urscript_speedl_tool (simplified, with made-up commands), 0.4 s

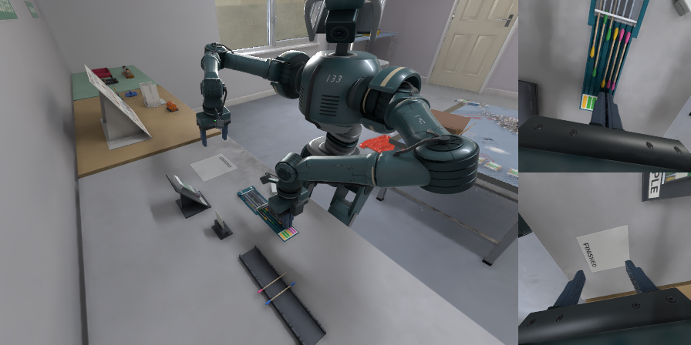R -185 403 786, -15 96 22, -83 0 -56, 72. L 65 539 479, -1 100 1, 82 0 57, 2. Base. Camera 558, -2 58 81, 100 4 0

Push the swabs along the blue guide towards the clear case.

right: speedl(in_tool([0.000, 0.000, 0.000, 0.00, 0.00, 0.00]), a=5)
right: rq_move(87)
left: speedl(in_tool([0.074, 0.001, 0.002, 0.00, 0.00, 0.00]), a=5)
left: rq_move(241)
set_base([0.000, 0.000, 0.000])
